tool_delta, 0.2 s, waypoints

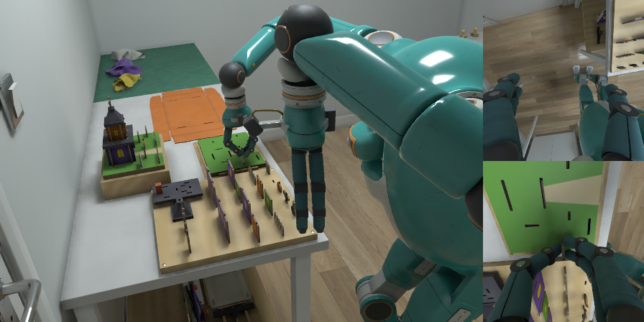R -41 589 1141, 5 100 0, 97 -5 24, 0, tips 0 -10 145, 12 7 146, -12 8 146. L 68 359 548, 0 100 0, 1 0 100, 126, tips 0 75 145, 12 -74 147, -12 -74 147. Base. Camera 631, -4 48 88, 100 7 0

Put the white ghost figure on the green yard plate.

R500500508502500499500t500507497i500495498m500495498 L500499499500500500500 B500500500
